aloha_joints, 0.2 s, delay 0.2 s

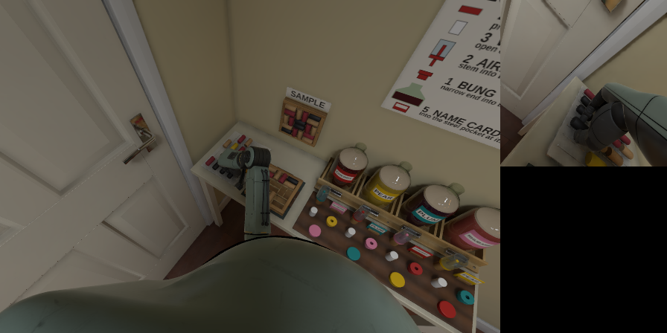R joints -21 11 102 28 -82 -56, 544 285 29, 18 2 -98, 22 97 6, 8, tips 19 37 149, 21 75 150, 8 52 90, -13 48 80. Torso joints 552. Base. Head 21 55. Camera 97 26 802, 54 21 -82, 36 -93 0
[-0.359, 0.192, 1.774, 0.496, -1.428, -0.979, 0.07, 0.019, 0.037, 0.149, 0.021, 0.075, 0.150, 0.008, 0.052, 0.090, -0.013, 0.048, 0.080, 0.552, 0.000, 0.000, 0.000, 0.372, 0.959]

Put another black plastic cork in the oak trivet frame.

[-0.359, 0.199, 1.795, 0.494, -1.453, -0.966, 0.00, 0.021, 0.045, 0.147, 0.022, 0.068, 0.148, 0.008, 0.052, 0.085, -0.013, 0.048, 0.076, 0.552, 0.000, 0.000, 0.000, 0.372, 0.959]
